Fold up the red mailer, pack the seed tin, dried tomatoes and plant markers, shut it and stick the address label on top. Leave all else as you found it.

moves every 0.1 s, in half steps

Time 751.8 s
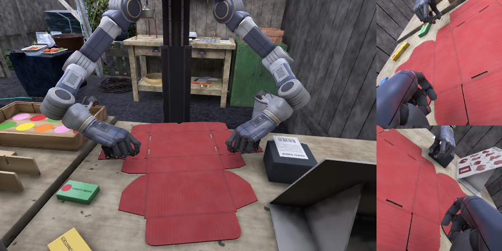C529 R452601380526597495595474484026t516519606i516575607m506543574r490540566l479539560e396553457 L542602390487599495593514534026t516481607i516425608m506456574r490460566l478461560e590547473

R494514503 L506514503
hold
hold
hold
hold
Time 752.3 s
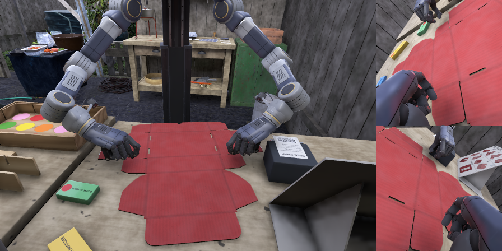C529 R452603380526597496595474484026t516519606i516575607m506543574r490540566l479539560e396553457 L543604390487599495593514534026t516481607i516425608m506456574r490460566l478461560e589548473

R501512501 L499512501
R504524501 L497526503
R504530501 L496532501
R504526501 L496528501
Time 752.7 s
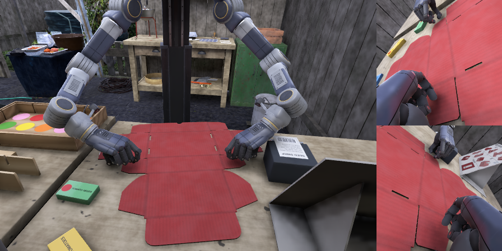C529 R452608380525597496595474484026t516519606i516575607m506543574r490540566l479539560e398554457 L542610390487599495593514534026t516481607i516425608m506456574r490460566l478461560e587550473

R508516503 L491518503
R514504503t501500500 L486508503
R517504503 L482506501
R517504503 L483506500
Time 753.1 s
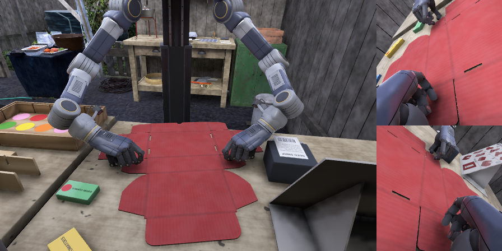C529 R454609380525597495595475484026t516518606i516575607m506543574r490540566l479539560e399555457 L540610390488599495593513535026t516482606i516425608m506456574r490460566l478461560e586550472

R513500504 L487504501
R511496503 L489500503
R511488503t502502500 L489490503
R513474504 L489476503
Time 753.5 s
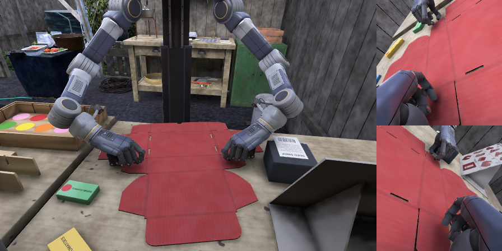C529 R455608380525597496595475484029t516516608i516575607m506543574r490540566l479539560e399555457 L540609389488599495593513534029t515484608i516425608m506456574r490460566l478461560e586550472

R517456506t502504499 L483456503t502497499e511486494
R523448506 L477446503t502496498e513482493
R521464507t501505498 L479464504t502495497e506488492
Rt501505498 Lt502495497
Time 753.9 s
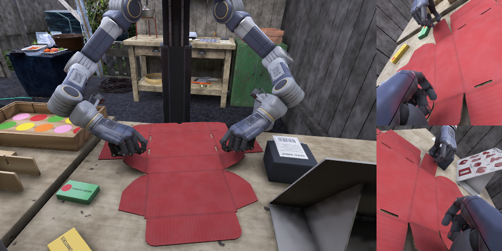C529 R457599380525597495595475484027t516517607i516575607m506543574r490540566l479539560e397553457 L538601389488599495593513534028t515483607i516425608m506456574r490460566l478461560e589547471

R507500504 Lt503495498
Rt502504499
Lt503497499
R499506504t501502500 L497504503
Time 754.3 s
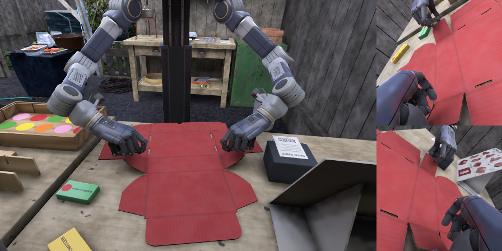C529 R457599380525597495595475484025t517520606i516575607m506543574r490540566l479539560e397553457 L538600389488599495593513534025t516481606i516425608m506456574r490460566l478461560e589547471

R480512503 L515510504
R472526500e499500501 L524526507
R479548501t500499500e507504499 L520548506t499501501
R500552503500502500500t499498500e516508496 L500552503t498502501
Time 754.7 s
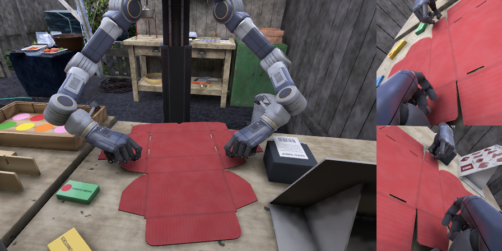C529 R453606380526597496595474484023t517521606i516575607m506543574r490540566l479539560e397554457 L542607390487599495593514534023t518479605i516425608m506456574r490460566l478461560e588549473

R524528505t499498501 L477528500
R535500505 L465502498
R531484506t500499500 L466494500t500501501
R530472505499498501500 L476492501
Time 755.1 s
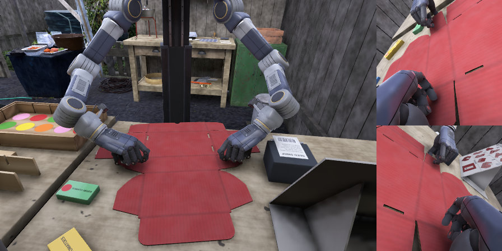C529 R459607381525597496595475483027t516518607i516575607m506543574r490540566l479539560e399555457 L536610389488599495593513535027t516483607i516425608m506456574r490460566l478461560e586550471

R540460506500494503500
R551458509503488509500 L486496503
R556466512503482517500 Lt501498499
R558474511501484516500t501501500e515468455
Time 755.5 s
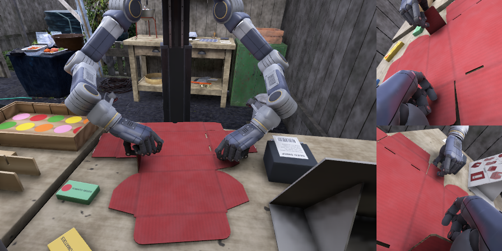C529 R469600383516599499598484493028t517516607i516575607m506544574r490541566l479539560e401551451 L535609389487599495593514534027t516483607i516425608m506456574r490460566l478461560e585551471

R562482509500492506500 Lt500498499
R565490509499498490500t501504498
R556502509499500476500t500505498
R538510505498502466500 Lt501498499
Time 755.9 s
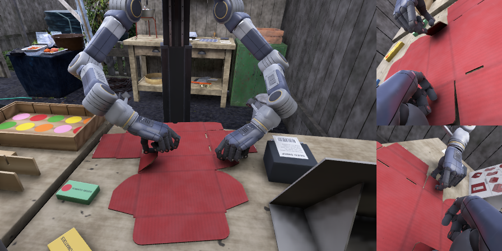C529 R482599384526597499596474496025t517519606i516575607m506544574r490541566l479539560e405552449 L535609389487599495593514534026t516481606i516425608m506456574r490460566l478461560e585551471

R527514505498500458500
R518520504498500458500
R517530503496500465500t499500500
R514530503497502477500 L494486500500502500500t500501500
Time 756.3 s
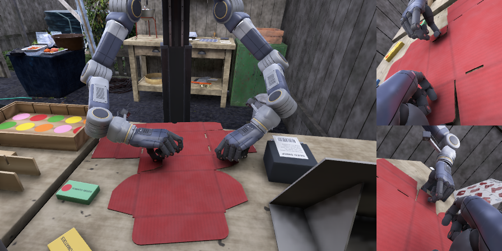C529 R487603384552585497585448496025t517519606i516575607m506544574r490540566l479539560e412559454 L534609389487599495593514534024t517480606i516425608m506456574r490460566l478461560e585551471

R506516503499502490500 L482464498500506500500
L465452495500510500500
R506516503500498497500t499500500 L451458495501518499500e492472460
L439470495501518499500t500499500
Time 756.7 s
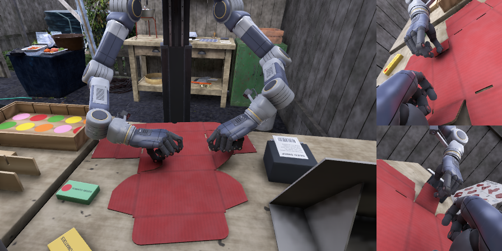C529 R487603384553585496585447496025t517519606i516575607m506544574r490540566l479539560e413560454 L526600388487599497596513525026t517482606i516425608m506456574r490460566l478461560e585546466

L436482495500510503500
Rt498499500 L441492496498502513500
L449504497495500524500
L460512497493500532500
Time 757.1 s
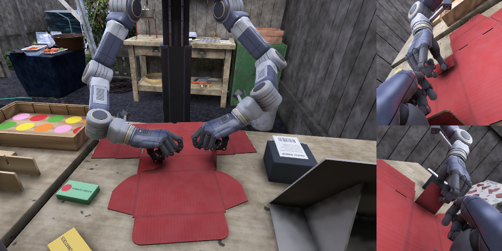C529 R487603384553585496585447496026t517519606i516575607m506544574r490540566l479539560e413560454 L514598387475597494594526522027t517482607i516425608m506456574r490459566l478461560e580548463

L472514500490500538500
L479526501491498539500
L483538500492498538500
R500508503501498504500 L492534500m501503497e480518505
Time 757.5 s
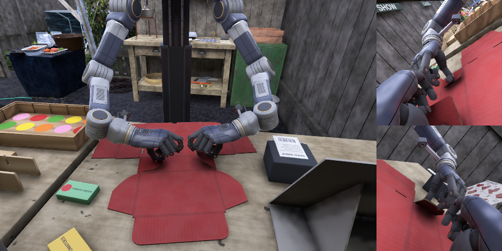C529 R487603384553585496585447496026t517519606i516575607m506544574r490540566l479539560e413560454 L509602387452587489585549520026t517481606i516425608m506456575r490460566l478461560e573557467

R493494501503498523500e478480488 L501498499503500489500m500501499
R483476500504500538500t499499500 L514476500508500462500
R473466501502500542500t500499500 L521472505509500455500t499500501
R465472501501500541500 L530476507509500458500
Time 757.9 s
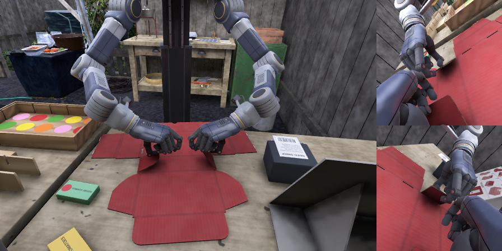C529 R482599384526597499596474495026t516519606i516575607m506544574r490540566l479539560e407554450 L512599387474596494594526522025t516481607i516425608m506457574r490460566l478461560e578551464

R459480501502500534500 L538482505507500468500
R456484498503500523500 L544486505505498479500t500501500
R458486497 L544486505503500489500
R455486499e479488504 L547488508m500500501
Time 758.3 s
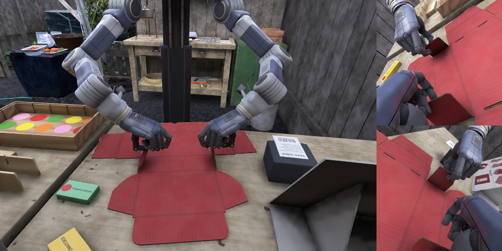C529 R472596383512599500599488495026t516518606i516575607m506544574r490540566l479539560e402548447 L522596388488599497597512523026t516482607i516425608m506457574r490460566l478461560e583544462

R448488504 L551490512e524492516
R446490522499498499500 L548490532500502503500e532500533
R451494559499496496500 L539492566499504504500e536518560
R458496589500494494500 L527494594498504507500e536530585
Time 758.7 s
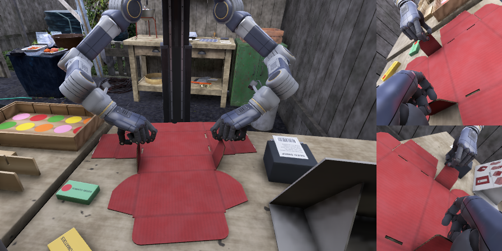C529 R462594388514599499599486496026t516518606i516575607m506544574r490540566l479539560e394549455 L531595395487599497597514521026t516482607i516425608m506457575r490460566l478461560e590546471

R462494604502494493500 L521494608498504507500e528532595
R465496607502494493500 L518494611498506507500e520530598
R465496604502494493500 L517496609501506507500e513528599
R472496583500496494500 L514498586501506507500e505520579
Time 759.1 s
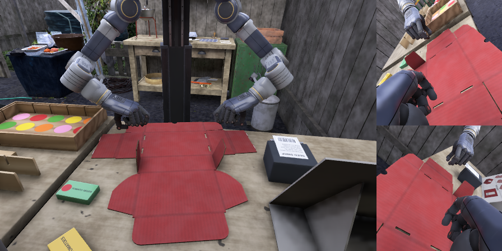C529 R454593411519598500598481500026t516518606i516575607m506544574r490540566l479539560e388557477 L535593419481598496596519518026t516482607i516425608m506457575r490460566l478461560e595553494

R487498544 L507498544
R497502511503498500500
L500502500
hold
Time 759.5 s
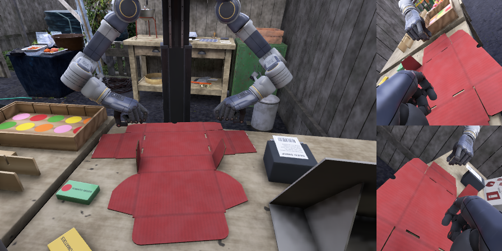C529 R452593416520598501598480501026t516518606i516575607m506544574r490540566l479539560e388558482 L536593424479598497596521516026t516482607i516425608m506457575r490460566l478461560e595554499

hold
hold
R500496506
L500500503
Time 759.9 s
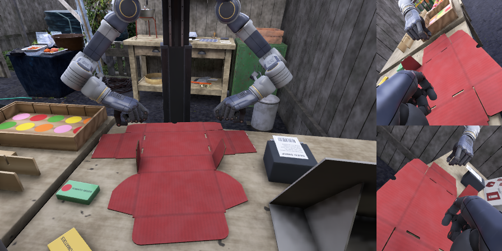C529 R452593416520598501598480502026t516518606i516575607m506544574r490540566l479539560e387558482 L536593424479598497596521516026t516482607i516425608m506457575r490460566l478461560e595554499

hold
R501500501
hold
R498500507 L501498507
R485498542500498497500 L508498543499502501500
R471498582500496494500e503516583 L514498584499504504500
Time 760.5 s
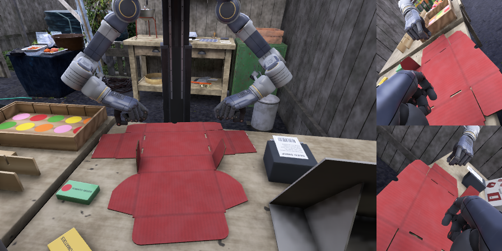C529 R451593420521598501598479502026t516518606i516575607m506544574r490540566l479539560e388559486 L537593428479598497596521516026t516482607i516425608m506457575r490460566l478461560e595554503

R471506593499496493500e509516595 L513506596498504507500
R479522582500496494500 L507522585500504506500
R492548555501496496500 L499548557501504504500e480510553
R501568533 L493568532e480510531
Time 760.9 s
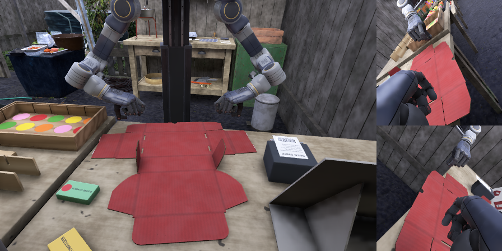C529 R447598437526597501597474505026t516518606i516575607m506544574r490540566l479539560e391563504 L538598445475597496596526513026t516482607i516425608m506457575r490460566l478461560e590558521

R504550516501498499500 L493550515
L497518506500502500500
R500500503
hold
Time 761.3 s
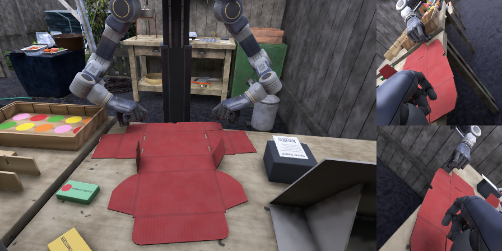C529 R447605439526596502596474505026t516518606i516575607m506544574r490540566l479539560e393564507 L537605447474597497596526512026t516482607i516425608m506457575r490460566l478461560e588559523

hold
hold
R500500500
R499500499 L500500500
hold
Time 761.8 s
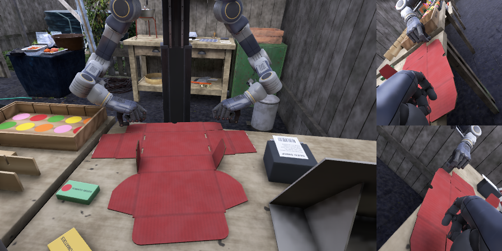C529 R447605438526597502596474505026t516518606i516575607m506544574r490540566l479539560e393564506 L537605447474597497596526512026t516482607i516425608m506457575r490460566l478461560e589559523

hold
hold
R482504504 L482502498
R466510508500502500500 L465506498500502500500
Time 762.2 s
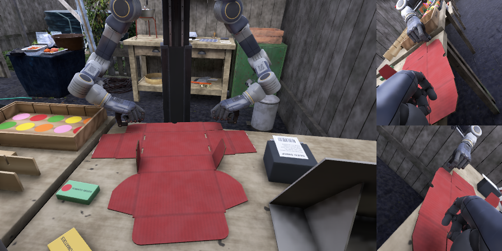C529 R445605439526597502596474505026t516518606i516575607m506544574r490540566l479539560e393564507 L534606447474597497596526512026t516482607i516425608m506457575r490460566l478461560e588559522

R473520507e486488511 L467518498
R490528504e479484501 L480526500
R504520501e480486497 L487518501
R513506502t501500500e486490497 L486504500
